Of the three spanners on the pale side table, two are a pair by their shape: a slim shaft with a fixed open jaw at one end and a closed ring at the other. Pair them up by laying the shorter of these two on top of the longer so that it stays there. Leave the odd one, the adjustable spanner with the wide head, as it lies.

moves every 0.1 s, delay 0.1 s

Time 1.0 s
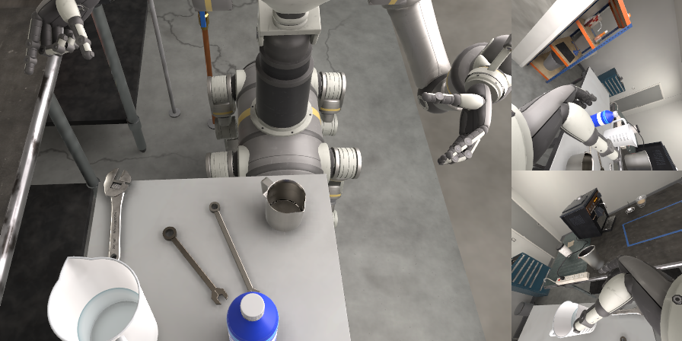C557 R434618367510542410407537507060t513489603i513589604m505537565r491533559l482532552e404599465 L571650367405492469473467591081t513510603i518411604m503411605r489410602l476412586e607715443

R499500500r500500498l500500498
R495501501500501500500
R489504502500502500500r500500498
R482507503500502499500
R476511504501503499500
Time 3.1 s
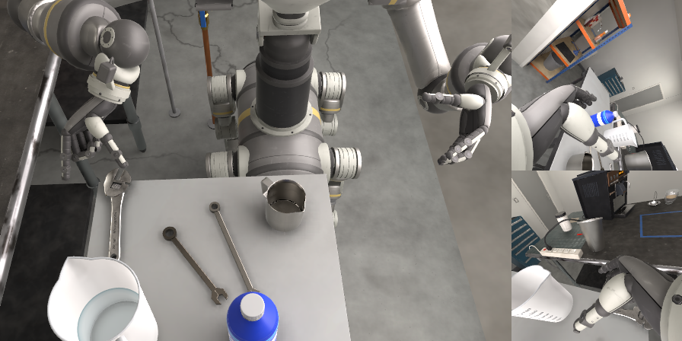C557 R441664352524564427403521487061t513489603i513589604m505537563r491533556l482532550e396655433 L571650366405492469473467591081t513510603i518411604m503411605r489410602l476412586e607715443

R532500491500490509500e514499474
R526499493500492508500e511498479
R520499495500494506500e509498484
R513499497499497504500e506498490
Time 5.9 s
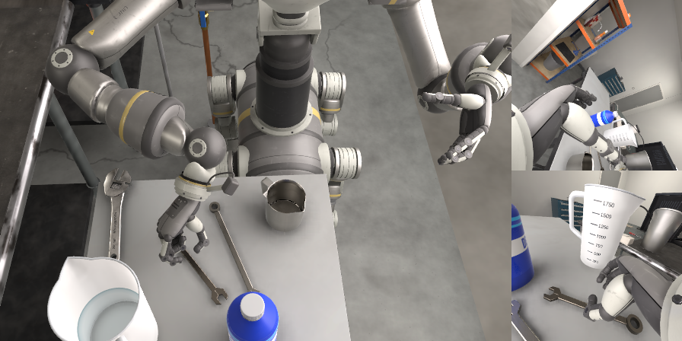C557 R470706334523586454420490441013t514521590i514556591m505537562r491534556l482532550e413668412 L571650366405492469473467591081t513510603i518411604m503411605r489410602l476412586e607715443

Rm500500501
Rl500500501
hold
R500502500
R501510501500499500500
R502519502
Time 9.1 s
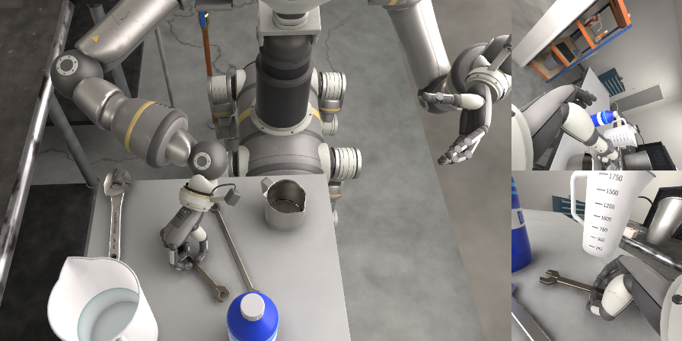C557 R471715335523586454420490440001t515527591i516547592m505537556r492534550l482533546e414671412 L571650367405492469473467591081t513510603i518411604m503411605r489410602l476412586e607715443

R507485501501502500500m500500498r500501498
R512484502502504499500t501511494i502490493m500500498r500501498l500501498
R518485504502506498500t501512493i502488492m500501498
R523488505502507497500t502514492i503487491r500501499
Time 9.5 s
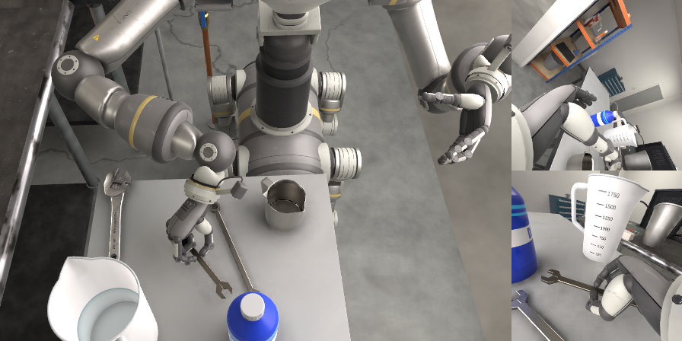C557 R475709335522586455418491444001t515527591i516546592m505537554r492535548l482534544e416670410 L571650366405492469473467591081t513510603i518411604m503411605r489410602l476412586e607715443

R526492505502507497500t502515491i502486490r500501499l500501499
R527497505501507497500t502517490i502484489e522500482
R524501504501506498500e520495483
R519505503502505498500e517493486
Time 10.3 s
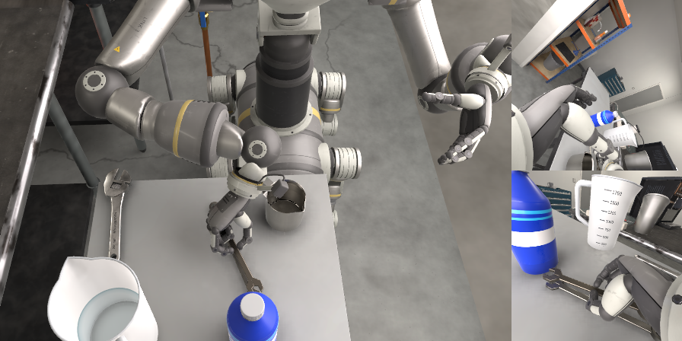C557 R491709339521586454410498457002t515527591i516546592m505538553r492536547l482535543e430668399 L571650367405492469473467591081t513510603i518411604m503411605r489410602l476412586e607715443

hold
hold
R500509500501502500500e503498498
R500517500501504500500e506497496
R500517500500503500500e505497496
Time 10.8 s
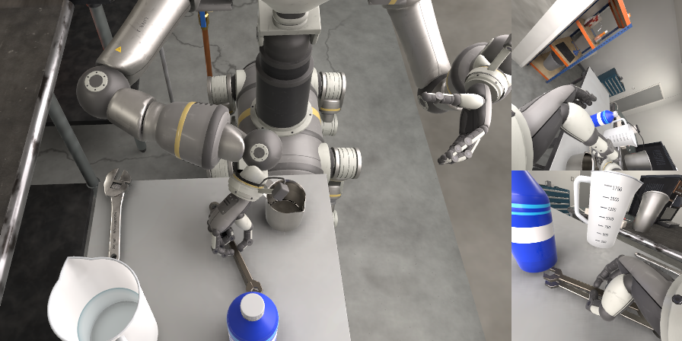C557 R491713339519587454409499459002t515527591i516546592m505538553r492536547l482535543e432667398 L571650367405492469473467591081t513510603i518411604m503411605r489410602l476412586e607715443

R499512500e503497497
R499507500e502497498
R500505500t502514492i503488492e502496498
Rt501505498i501496498
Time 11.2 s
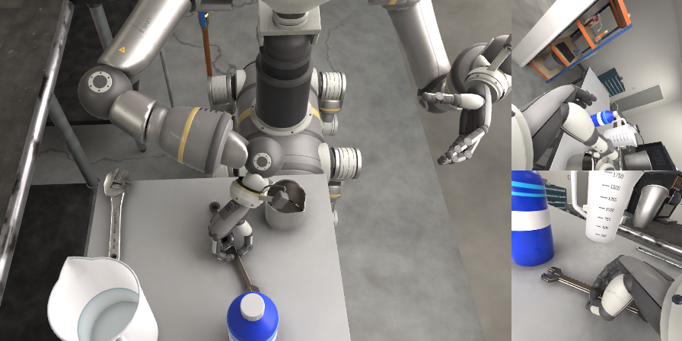C557 R491716339519586453408499460002t515527591i515546592m505538553r492536547l482535543e432666397 L571650367405492469473468591081t513510603i518411604m503411605r489410602l476412586e607715443

Rt500499500i500500501
Ri500501500
Rt500498500
Ri500501500
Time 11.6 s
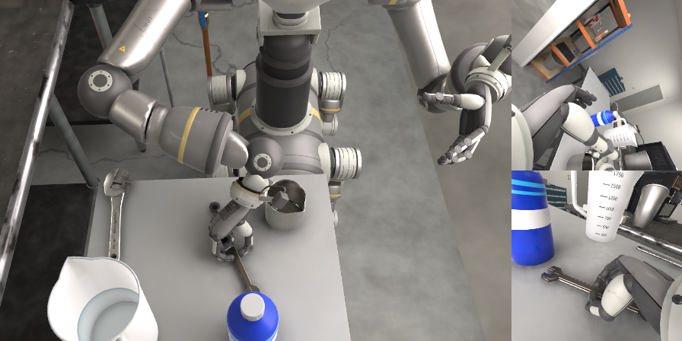C557 R491717339519587454408499460004t515526591i515548592m505538553r492536547l482535543e432666397 L571650366405492469473467591081t513510603i518411604m503411605r489410602l476412586e607715443

Rt500497500i500503500
Rt499493500i499509499m500499503r500500501l500499502
Rt499492501i499510499m500500505r500497503l500499503
Rt499496499m500500505r500498505l501498504
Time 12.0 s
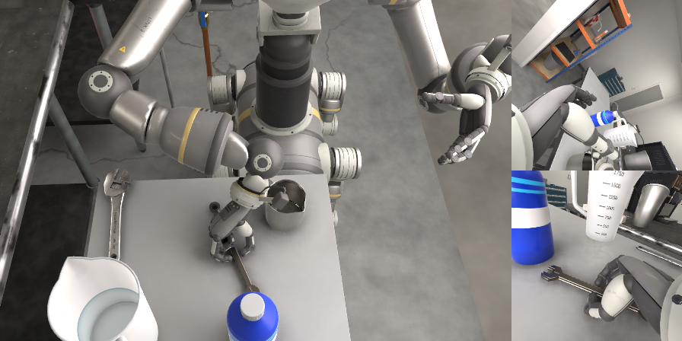C557 R491717339519587454408499460011t515521591i515553592m505537554r492536548l482534543e432666397 L571650367405492469473467591081t513510603i518411604m503411605r489410602l476412586e607715443

Rt499501500m500500505r500499503l501499504
Rm500499504r500500502l500500503
R500499500t499500500i500502500m500499504r500500502l500500503
R500495500t500499500
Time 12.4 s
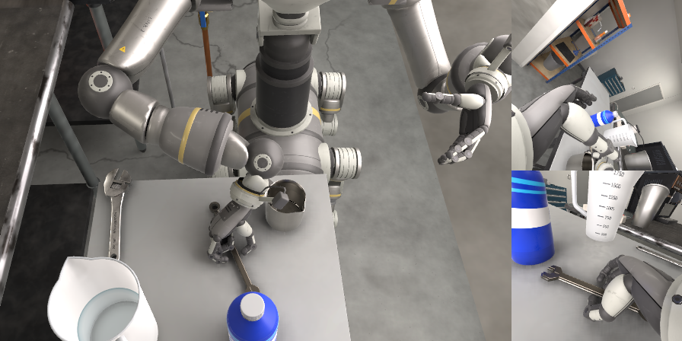C557 R491717339519587454408499460015t514520591i514559592m505536561r492534552l482533548e432666397 L571650367405492469473467591081t513510603i518411604m503411605r489410602l476412586e607715443

R499488501i499502500r500500502e499489498
R497479503t500496500i499504500r500500502e496484499
R495471505499501500500t499492500i499507500e492482501
R489464512496501499500t498493500i499507500e485474505
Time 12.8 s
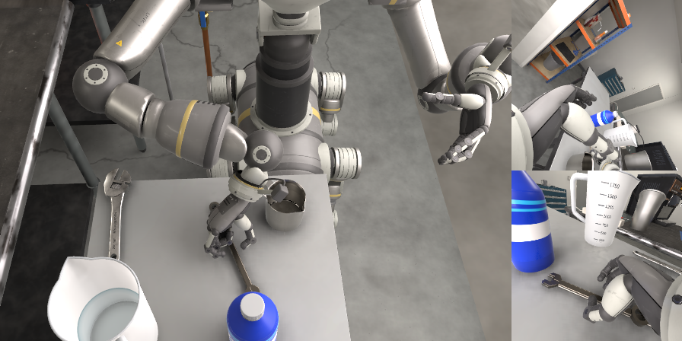C557 R489708340519586453408498461021t514516591i513563592m505536562r492533555l482533550e430660396 L571650367405492469473467591081t513510603i518411604m503411605r489410602l476412586e607715443

R483460518492501498500r500500501e477473511
R478460524490501497500t500498500
R475465527490502497500
R477473525492502498500
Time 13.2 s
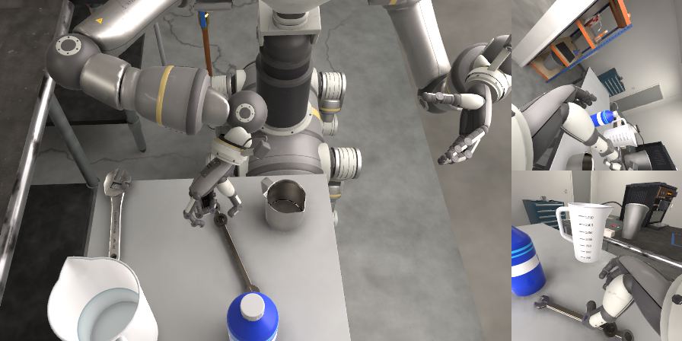C557 R482693348521580443407497462028t512511591i513568592m505536562r492533555l482533550e422652401 L571650367405492469473467591081t513510603i518411604m503411605r489410602l476412586e607715443

R482481520494501499500
R490490511
R497497503499500499500
hold
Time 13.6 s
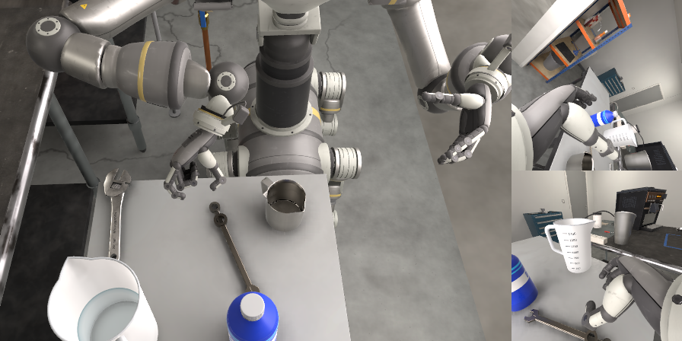C557 R475685355522575437407496464028t513511591i513568592m505536562r492533555l482533550e412649409 L571650367405492469473467591081t513510603i518411604m503411605r489410602l476412586e607715443

R501501499500500500500
hold
R500500500
hold
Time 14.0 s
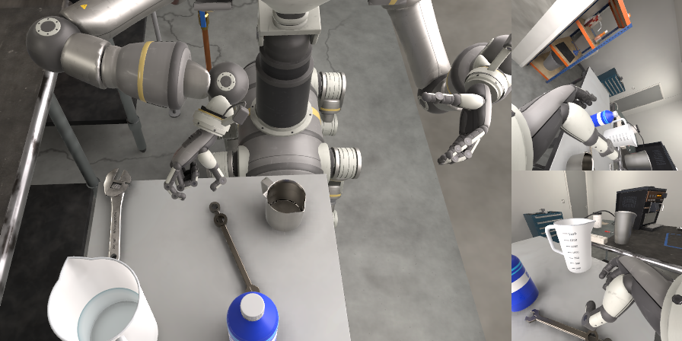C557 R476686354522575437407496464028t513511591i513568592m505536562r492533555l482533550e413649409 L571650367405492469473467591081t513510603i518411604m503411605r489410602l476412586e607715443

hold
hold
hold
hold
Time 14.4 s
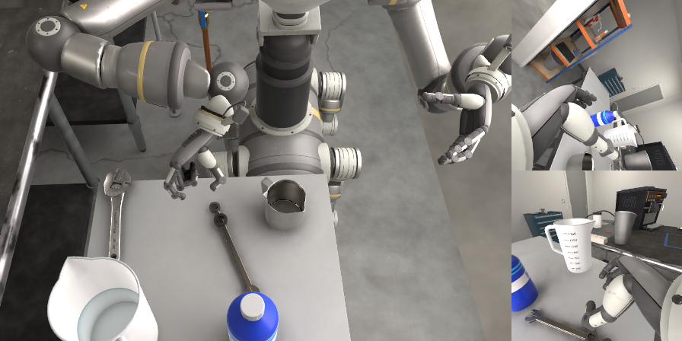C557 R475686354522575437407496464028t513511591i513568592m505536562r492533555l482533550e412649409 L571650367405492469473467591081t513510603i518411604m503411605r489410602l476412586e607715443

hold
hold
hold
hold
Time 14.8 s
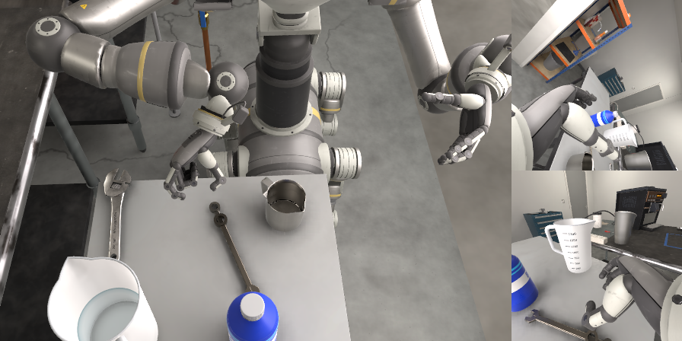C557 R475686354522575437407496464028t513511591i513568592m505536562r492533555l482533550e412649409 L571650367405492469473467591081t513510603i518411604m503411605r489410602l476412586e607715443

done
